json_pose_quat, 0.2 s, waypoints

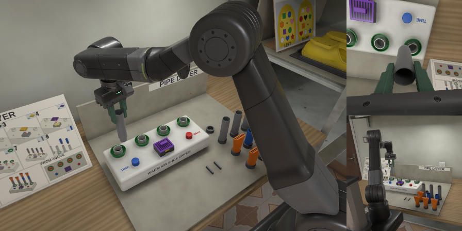R 638 232 250, 0 0 -100, -24 97 0, 31. Base. Camera 44 415 743, 64 -43 -63, -56 -83 0
{"arm": {"position": [0.638, 0.232, 0.250], "rotation": [0.001, 0.120, -0.993, 0.001], "gripper": 0.031}, "base": [0.000, 0.000, 0.000]}

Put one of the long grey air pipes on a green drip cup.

{"arm": {"position": [0.640, 0.255, 0.234], "rotation": [-0.001, 0.128, -0.992, -0.001], "gripper": 0.026}}
